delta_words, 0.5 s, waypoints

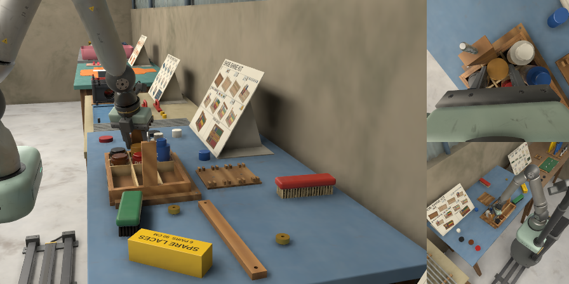R -219 371 1235, 10 93 36, 97 -1 -25, 48. Base. Camera 441, 0 28 96, 100 0 0

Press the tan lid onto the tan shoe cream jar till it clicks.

R down 6 near 1 tipaway 0 close 10 B500500500
